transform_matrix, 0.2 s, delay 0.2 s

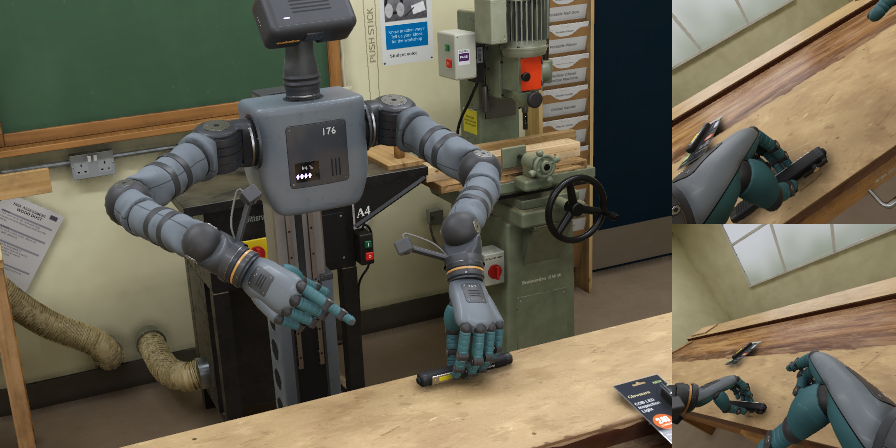R 594 -155 151, 2 83 -56, 100 -3 -2, 71, tips 15 -12 123, 15 104 124, 6 44 74, -10 40 66, -22 39 60. L 629 27 19, -1 -21 -98, -100 10 -1, 14, tips 16 -28 125, 21 -58 126, 4 -57 125, -12 -55 121, -27 -56 109. Camera 1873 -595 710, -90 32 -30, 35 93 -7
right matrix: 0.034 0.999 0.016 0.594 0.557 -0.032 0.830 -0.155 0.830 -0.019 -0.558 0.151; gripper: 0.071; thumb: 0.015 -0.012 0.123; index: 0.015 0.104 0.124; middle: 0.006 0.044 0.074; ring: -0.010 0.040 0.066; little: -0.022 0.039 0.060
left matrix: -0.097 -0.995 -0.008 0.629 -0.973 0.096 -0.210 0.027 0.209 -0.012 -0.978 0.019; gripper: 0.014; thumb: 0.016 -0.028 0.125; index: 0.021 -0.058 0.126; middle: 0.004 -0.057 0.125; ring: -0.012 -0.055 0.121; little: -0.027 -0.056 0.109

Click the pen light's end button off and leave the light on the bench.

right matrix: 0.034 0.999 0.016 0.595 0.557 -0.032 0.830 -0.154 0.830 -0.019 -0.558 0.152; gripper: 0.072; thumb: 0.015 -0.013 0.123; index: 0.015 0.106 0.124; ring: -0.010 0.040 0.067; little: -0.021 0.039 0.060
left matrix: -0.097 -0.995 -0.008 0.631 -0.973 0.097 -0.210 0.027 0.209 -0.013 -0.978 0.020; gripper: 0.000; thumb: 0.017 -0.050 0.118; index: 0.020 -0.048 0.122; middle: 0.005 -0.052 0.123; ring: -0.012 -0.052 0.119
